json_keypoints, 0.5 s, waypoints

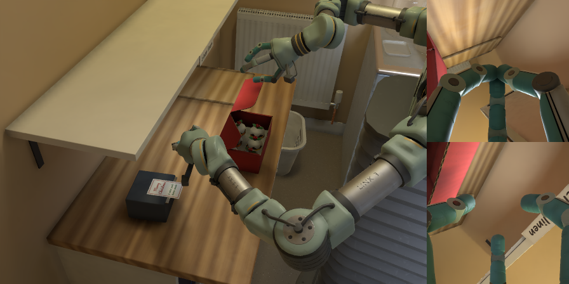R 544 4 300, 79 17 -59, 57 13 81, 56, tips 0 -36 146, 31 18 146, -31 18 146. L 618 250 174, 63 -59 -50, 68 73 0, 0, tips 0 7 146, 6 -5 147, -7 -5 146. Base. Camera 151 979 886, 36 -68 -64, -88 -47 1
{"right": {"points": [448.8, -16.3, 370.5, 522.2, -0.8, 269.5, 565.5, 9.2, 330.9], "thumb": [0.0, -35.9, 146.3], "index": [30.9, 18.1, 146.2], "middle": [-31.2, 18.1, 146.4]}, "left": {"points": [542.2, 320.5, 234.6, 624.8, 257.1, 174.1, 611.2, 242.5, 174.1], "thumb": [0.0, 6.6, 146.0], "index": [5.6, -5.0, 147.0], "middle": [-7.4, -5.1, 146.0]}, "base": [0.0, 0.0, 0.000]}

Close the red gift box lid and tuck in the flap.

{"right": {"points": [379.7, -65.0, 300.1, 462.4, -34.1, 210.4, 495.7, -21.8, 277.3], "thumb": [0.0, -35.9, 147.2], "index": [31.2, 17.6, 146.2], "middle": [-31.3, 18.2, 146.3]}, "left": {"points": [541.9, 320.4, 234.8, 624.5, 257.1, 174.3, 610.8, 242.5, 174.3], "thumb": [0.0, 3.7, 144.2], "index": [0.7, -1.4, 144.7], "middle": [-4.0, -4.3, 144.4]}, "base": [0.1, -0.2, 0.000]}
